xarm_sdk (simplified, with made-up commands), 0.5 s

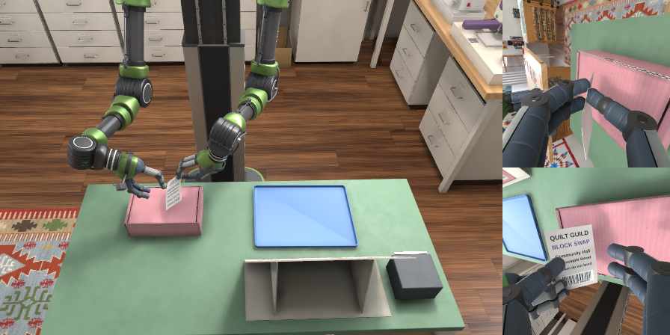R 571 -160 1031, 0 50 -86, -1 -86 -50, 48, tips 0 -33 145, 12 32 147, -12 32 147. L 497 -83 1012, 0 -84 -54, 1 54 -84, 0, tips 0 7 144, 12 -4 146, -12 -6 146. Base. Camera 1346 123 1971, -68 2 -74, 1 100 1
right.set_servo_cartesian([571.4, -159.5, 1031.0, -149.9, 0.2, -0.4])
right.set_gripper_position(323)
right.move_thumb(0.0, -33.0, 145.2)
right.move_index(11.5, 32.1, 147.1)
right.move_middle(-11.5, 32.1, 146.5)
left.set_servo_cartesian([497.4, -83.2, 1012.5, -123.0, 0.3, 179.6])
left.set_gripper_position(0)
left.move_thumb(0.0, 6.9, 144.3)
left.move_index(11.5, -4.4, 146.4)
left.move_middle(-11.5, -6.2, 145.6)
base.move(0.0, 0.0, 0.0)

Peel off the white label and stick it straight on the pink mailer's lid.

right.set_servo_cartesian([571.1, -158.7, 1031.3, -150.0, 0.2, -0.4])
right.set_gripper_position(322)
right.move_thumb(0.0, -33.0, 145.1)
right.move_index(11.5, 31.7, 147.1)
right.move_middle(-11.5, 32.7, 145.9)
left.set_servo_cartesian([497.2, -82.4, 1012.7, -122.9, 0.3, 179.6])
left.move_thumb(0.0, -3.1, 139.3)
left.move_index(11.5, 11.6, 137.4)
left.move_middle(-11.5, 3.7, 141.2)
base.move(9.2, -63.6, 1.0)
